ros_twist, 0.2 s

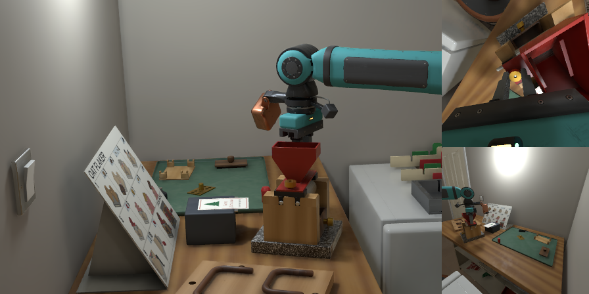R 458 -198 163, 0 0 -100, 57 82 0, 24. Base. Camera 557 1390 616, 5 -97 -25, -100 -4 -5

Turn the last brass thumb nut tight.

twist: {linear: {x: 0.000, y: 0.000, z: 0.000}, angular: {x: 0.00, y: 0.00, z: -2.08}}
gripper: {position: 0.016}
cmd_vel: {linear: {x: 0.000, y: 0.000}, angular: {z: 0.00}}
